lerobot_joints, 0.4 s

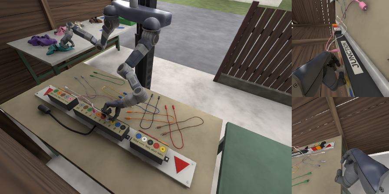R joints 78 40 -22 79 83 -107 -2, 397 -428 923, 7 81 -58, 100 -9 0, 11, tips 17 29 106, 18 66 108, 6 44 75, -10 40 66, -22 39 60. L joints 2 56 65 67 15 -96 -148, 638 373 862, 78 10 -61, -19 98 -8, 9, tips 17 -30 107, 18 -64 107, 6 -43 72, -10 -40 62, -21 -40 56. Torso joints 505. Base. Camera 861 804 1482, -57 -43 -70, -65 76 6
{"right_j1.pos": 78.4, "right_j2.pos": 39.8, "right_j3.pos": -22.2, "right_j4.pos": 79.2, "right_j5.pos": 82.8, "right_j6.pos": -106.7, "right_j7.pos": -2.1, "right_grip.pos": 12, "right_thumb_x.pos": 17.0, "right_thumb_y.pos": 28.6, "right_thumb_z.pos": 106.2, "right_index_x.pos": 17.5, "right_index_y.pos": 65.6, "right_index_z.pos": 108.1, "right_middle_x.pos": 6.4, "right_middle_y.pos": 43.9, "right_middle_z.pos": 74.5, "right_ring_x.pos": -9.8, "right_ring_y.pos": 39.9, "right_ring_z.pos": 65.8, "right_little_x.pos": -21.5, "right_little_y.pos": 38.8, "right_little_z.pos": 59.5, "left_j1.pos": 2.4, "left_j2.pos": 55.7, "left_j3.pos": 65.3, "left_j4.pos": 67.0, "left_j5.pos": 15.4, "left_j6.pos": -95.9, "left_j7.pos": -147.7, "left_grip.pos": 9, "left_thumb_x.pos": 17.3, "left_thumb_y.pos": -29.8, "left_thumb_z.pos": 106.6, "left_index_x.pos": 17.8, "left_index_y.pos": -64.4, "left_index_z.pos": 107.5, "left_middle_x.pos": 6.3, "left_middle_y.pos": -43.5, "left_middle_z.pos": 72.4, "left_ring_x.pos": -9.8, "left_ring_y.pos": -40.0, "left_ring_z.pos": 62.1, "left_little_x.pos": -21.2, "left_little_y.pos": -39.7, "left_little_z.pos": 55.6, "t1.pos": 505.0, "forward.pos": 0.0, "left.pos": 0.0, "turn_left.pos": 0.0}

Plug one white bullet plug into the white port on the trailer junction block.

{"right_j1.pos": 78.4, "right_j2.pos": 39.8, "right_j3.pos": -22.2, "right_j4.pos": 79.1, "right_j5.pos": 82.7, "right_j6.pos": -106.7, "right_j7.pos": -2.2, "right_grip.pos": 11, "right_thumb_x.pos": 16.9, "right_thumb_y.pos": 28.3, "right_thumb_z.pos": 106.6, "right_index_x.pos": 17.5, "right_index_y.pos": 65.5, "right_index_z.pos": 108.2, "right_middle_x.pos": 6.3, "right_middle_y.pos": 43.7, "right_middle_z.pos": 75.0, "right_ring_x.pos": -9.9, "right_ring_y.pos": 39.9, "right_ring_z.pos": 65.6, "right_little_x.pos": -21.3, "right_little_y.pos": 38.8, "right_little_z.pos": 59.5, "left_j1.pos": 1.8, "left_j2.pos": 55.5, "left_j3.pos": 65.3, "left_j4.pos": 69.0, "left_j5.pos": 15.5, "left_j6.pos": -97.1, "left_j7.pos": -147.0, "left_grip.pos": 12, "left_thumb_x.pos": 17.6, "left_thumb_y.pos": -28.4, "left_thumb_z.pos": 106.9, "left_index_x.pos": 17.3, "left_index_y.pos": -65.4, "left_index_z.pos": 107.7, "left_middle_x.pos": 6.3, "left_middle_y.pos": -43.4, "left_middle_z.pos": 75.1, "left_ring_x.pos": -9.8, "left_ring_y.pos": -40.6, "left_ring_z.pos": 69.5, "left_little_x.pos": -21.2, "left_little_y.pos": -39.7, "left_little_z.pos": 57.6, "t1.pos": 504.9, "forward.pos": 0.0, "left.pos": 0.2, "turn_left.pos": 0.0}
